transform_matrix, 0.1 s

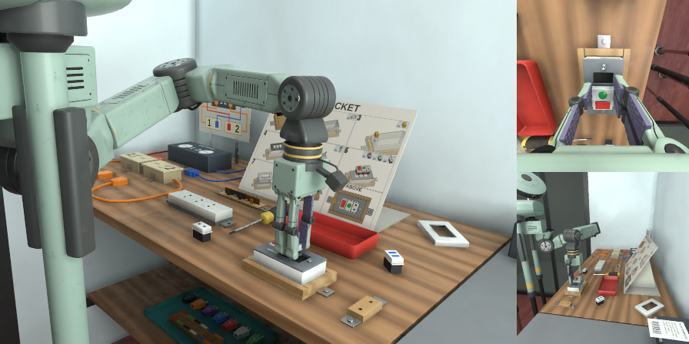R 409 -347 68, 0 1 -100, -92 40 0, 35. Base. Camera -281 -521 384, 91 33 -27, 35 -94 4
matrix: -0.399 -0.917 0.003 0.409 -0.917 0.399 0.006 -0.347 -0.007 0.000 -1.000 0.068; gripper: 0.035
base: 0.000 0.000 0.000

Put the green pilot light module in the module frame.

matrix: -0.399 -0.917 0.004 0.409 -0.917 0.399 0.006 -0.347 -0.007 -0.001 -1.000 0.064; gripper: 0.029
